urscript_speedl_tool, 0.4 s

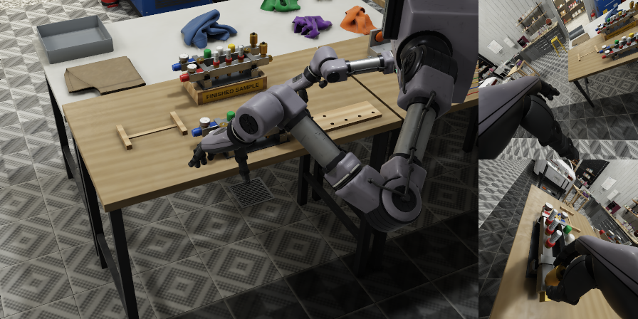R 183 1225 1865, 1 100 0, -100 1 6, 39, tips 15 19 124, 23 74 126, 5 74 125, -11 40 66, -27 38 59. L -34 878 1099, 0 100 0, 76 0 -65, 96, tips 15 12 123, 26 -105 124, 5 -106 125, -16 -106 122, -40 -102 103. Base. Camera 1335, 0 61 79, 100 1 0

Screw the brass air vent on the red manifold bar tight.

speedl(in_tool([-0.003, -0.002, 0.000, 0.01, -0.02, -1.66]), a=5) # right
rq_move(173) # right
set_thumb([0.001, 0.015, 0.000]) # right
set_index([-0.002, -0.016, 0.000]) # right
set_middle([0.000, -0.012, 0.000]) # right
set_ring([0.000, 0.000, 0.000]) # right
set_little([0.000, 0.000, 0.000]) # right
speedl(in_tool([0.000, 0.000, 0.000, 0.00, 0.00, 0.00]), a=5) # left
rq_move(0) # left
set_thumb([0.000, 0.000, 0.000]) # left
set_index([0.000, 0.000, 0.000]) # left
set_middle([0.000, 0.000, 0.000]) # left
set_ring([0.000, 0.000, 0.000]) # left
set_little([0.000, 0.000, 0.000]) # left
set_base([0.000, 0.000, 0.000])
